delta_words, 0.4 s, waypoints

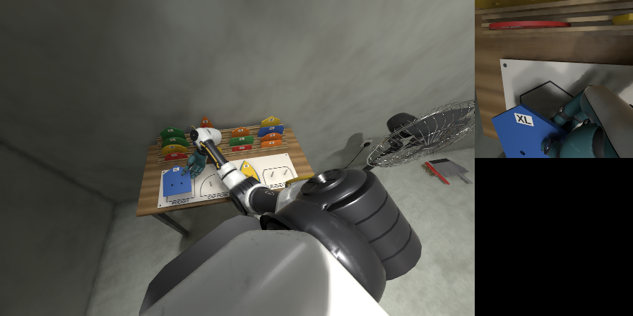R -249 650 366, -59 25 -77, -10 92 38, 0, tips 16 40 123, 21 54 126, 4 52 124, -12 49 121, -27 50 109. Base. Head -37 55. Camera 727, 0 82 57, 100 0 0

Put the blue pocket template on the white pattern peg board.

R down 4 near 1 tipaway 1 cw 1 tipleft 1 open 1t501537478i498474486m501490495r500496498l500500500 B500500500
